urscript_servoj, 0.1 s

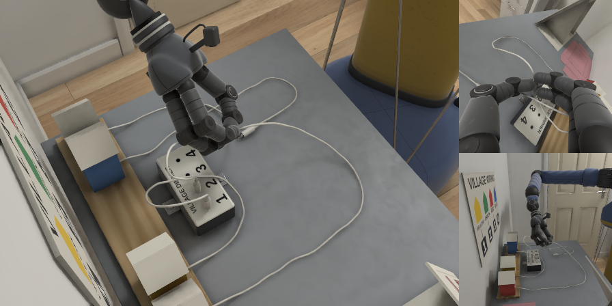R joints 93 66 -105 119 -29 13 130, 715 -161 110, 23 77 -60, 89 8 44, 0, tips 0 -13 159, 15 6 160, -15 13 160. Torso joints 606. Camera 1107 56 813, -45 -25 -86, -47 88 -1
servoj([1.6250, 1.1479, -1.8254, 2.0784, -0.5042, 0.2342, 2.2650])
rq_move(255)
set_thumb([0.000, -0.013, 0.159])
set_index([0.015, 0.006, 0.160])
set_middle([-0.015, 0.013, 0.160])
set_torso([0.606])

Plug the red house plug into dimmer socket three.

servoj([1.5469, 1.1990, -1.8050, 2.0973, -0.3647, 0.1851, 2.3413])
set_thumb([0.000, -0.001, 0.151])
set_index([0.015, -0.004, 0.154])
set_middle([-0.015, 0.003, 0.156])
